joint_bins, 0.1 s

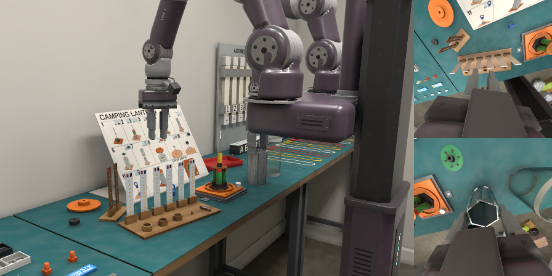R joints 11 17 55 106 -5 2 -3, 307 -239 122, -1 0 -100, -7 -100 0, 71. L joints 2 22 22 113 0 22 -32, 394 202 226, 1 0 -100, -50 -87 0, 23. Torso joints 805. Base. Camera -304 978 407, 56 -81 -18, -82 -57 2

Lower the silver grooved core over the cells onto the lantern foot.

128 130 123 133 127 127 128 164 128 128 131 126 128 127 128 62 130 128 128 128
